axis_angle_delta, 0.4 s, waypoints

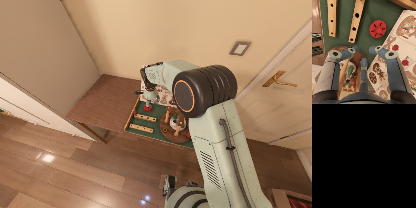R 460 366 158, 1 -1 -100, 98 -20 1, 28, tips 0 -22 146, 19 11 147, -19 11 146. Base. Camera 44 228 744, 57 15 -81, 25 -97 0

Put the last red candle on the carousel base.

position: -3.8 9.3 -1.2; rotation: 0.44 0.14 0.89 1.5; gripper: 2.8; thumb: 0.0 0.0 0.0; index: 0.0 0.0 0.0; middle: 0.0 0.0 0.0
base: 0.0 0.0 0.0
